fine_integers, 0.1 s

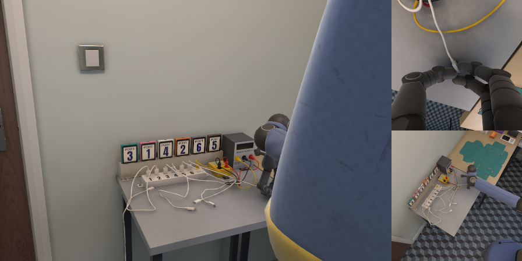R 622 -621 11, -1 1 -100, -3 -100 -1, 0, tips 0 -11 158, 15 10 160, -15 1 159. Base. Camera 47 349 602, 67 -67 -31, -70 -72 4
62185,-62084,1093,-31348,426,112,0,0,-1084,15801,1517,963,16040,-1517,85,15898,0,0,0

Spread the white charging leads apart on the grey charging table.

61835,-63577,1088,-31302,-1217,-3,0,0,-511,15493,1517,347,15751,-1517,-228,15710,17,-7,2
